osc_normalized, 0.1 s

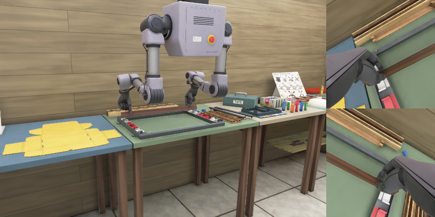R 344 -219 84, -34 18 -92, 94 -1 -35, 0, tips 15 39 124, 21 55 125, 5 45 63, -12 42 56, -28 40 51. L 344 242 84, -34 -18 -92, -94 0 34, 0, tips 14 -39 124, 21 -55 125, 5 -45 63, -12 -42 56, -28 -39 51. Base. Camera -1124 770 462, 86 -45 -22, -46 -89 0

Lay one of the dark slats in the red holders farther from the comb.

[-0.148, -0.019, 0.001, 0.007, 0.095, -0.010, 1.00, 0.000, 0.000, 0.000, 0.000, 0.000, 0.000, 0.000, 0.000, 0.000, 0.000, 0.000, 0.000, 0.000, 0.000, 0.000, -0.146, -0.013, -0.006, 0.005, 0.095, -0.001, 1.00, 0.000, 0.000, 0.000, 0.000, 0.000, 0.000, 0.000, 0.000, 0.000, 0.000, 0.000, 0.000, 0.000, 0.000, 0.000, 0.000, 0.000, 0.000]
